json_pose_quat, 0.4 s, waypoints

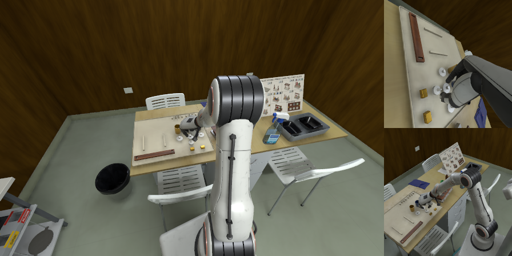R 636 -141 78, 13 -21 -97, 84 54 0, 20, tips 21 38 176, 22 95 178, 8 61 105, -14 57 94, -30 55 85. Base. Head -24 43. Camera 17 122 794, 66 -29 -69, -40 -91 0
{"arm": {"position": [0.636, -0.141, 0.078], "rotation": [0.110, 0.475, 0.871, -0.061], "gripper": 0.020, "thumb": [0.021, 0.038, 0.176], "index": [0.022, 0.095, 0.178], "middle": [0.008, 0.061, 0.105], "ring": [-0.014, 0.057, 0.094], "little": [-0.030, 0.055, 0.085]}, "base": [0.000, 0.000, 0.000], "head": [-0.417, 0.759]}

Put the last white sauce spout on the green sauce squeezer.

{"arm": {"position": [0.633, -0.142, 0.047], "gripper": 0.013, "thumb": [0.021, 0.043, 0.176], "index": [0.024, 0.088, 0.178], "middle": [0.008, 0.062, 0.105], "ring": [-0.014, 0.057, 0.093], "little": [-0.030, 0.056, 0.084]}, "head": [-0.418, 0.759]}
